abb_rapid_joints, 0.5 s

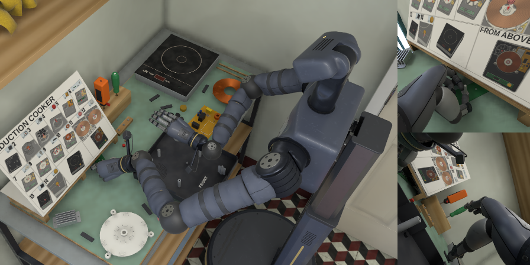R joints 50 7 -99 90 -41 -95 71, 551 35 940, 79 -36 -50, 61 36 71, 96, tips 15 -12 123, 21 106 124, 4 106 125, -13 107 122, -28 104 102. L joints 50 37 -76 76 5 -54 134, 688 249 835, 51 -31 -80, -57 -82 -5, 4, tips 19 -33 107, 18 -58 108, 6 -45 62, -11 -43 56, -22 -42 51. Torso joints 757. Base. Camera 26 934 2253, 24 -57 -79, -87 -48 8
T_ROB_R: MoveAbsJ [50.0,7.1,-99.0,90.4,-41.4,-95.2,70.9], vmax, fine, tool0;
T_ROB_R: g_MoveTo 96.0;
T_ROB_R: Set_thumb [15.0,-12.1,123.0];
T_ROB_R: Set_index [21.1,105.7,124.2];
T_ROB_R: Set_middle [4.0,106.4,125.3];
T_ROB_R: Set_ring [-12.5,106.7,121.6];
T_ROB_R: Set_little [-28.1,104.4,102.2];
T_ROB_L: MoveAbsJ [49.6,36.6,-75.8,76.1,5.1,-54.1,134.1], vmax, fine, tool0;
T_ROB_L: g_MoveTo 3.6;
T_ROB_L: Set_thumb [19.1,-32.9,106.9];
T_ROB_L: Set_index [18.4,-57.8,107.9];
T_ROB_L: Set_middle [6.1,-45.4,62.3];
T_ROB_L: Set_ring [-10.5,-42.6,55.7];
T_ROB_L: Set_little [-22.0,-42.1,50.7];
Set_torso [757.4];
Set_base [0.0,0.0,0.0];

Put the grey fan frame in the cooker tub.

T_ROB_R: Set_thumb [14.9,-12.0,123.1];
T_ROB_R: Set_index [21.1,105.6,124.3];
T_ROB_R: Set_middle [3.9,106.3,125.3];
T_ROB_R: Set_ring [-12.6,106.7,121.6];
T_ROB_L: MoveAbsJ [49.2,38.8,-75.9,77.9,5.5,-51.4,132.9], vmax, fine, tool0;
T_ROB_L: g_MoveTo 0.0;
T_ROB_L: Set_thumb [18.0,-49.0,97.9];
T_ROB_L: Set_index [21.3,-42.7,98.8];
T_ROB_L: Set_middle [6.1,-45.4,62.2];
T_ROB_L: Set_ring [-10.8,-42.9,55.4];
T_ROB_L: Set_little [-21.6,-42.0,50.7];
